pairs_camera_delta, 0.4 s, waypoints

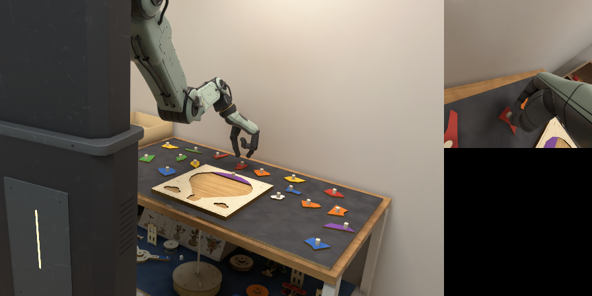R 80 19 1567, -8 95 31, 100 9 -2, 8, tips 20 37 149, 21 75 150, 8 52 90, -13 48 80. Base. Camera 579, 8 -94 -32

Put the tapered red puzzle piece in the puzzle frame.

position x=-3 y=+28 z=+10 grip=-1 thumb thumb_x=+0 thumb_y=+1 thumb_z=+0 index index_x=+0 index_y=+0 index_z=+0 middle middle_x=+0 middle_y=+0 middle_z=+0 ring ring_x=+0 ring_y=+0 ring_z=+0
